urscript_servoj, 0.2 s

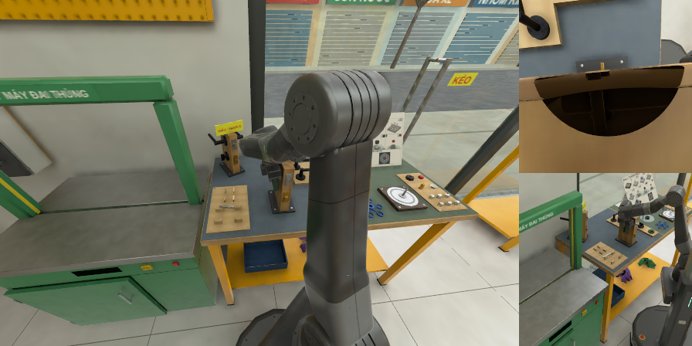R joints -71 31 85 -10 68 -68, 307 418 100, 14 -10 -99, -60 -80 0, 20. Torso joints 390. Base. Head 47 38. Camera -111 66 589, 54 58 -61, 73 -68 0
servoj([-1.2438, 0.5358, 1.4763, -0.1750, 1.1896, -1.1821])
rq_move(209)
set_torso([0.390])
set_base([0.000, 0.000, 0.0000])
set_head([0.8224, 0.6588])

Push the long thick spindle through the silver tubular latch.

servoj([-1.2690, 0.5293, 1.4573, -0.1716, 1.2181, -1.1628])
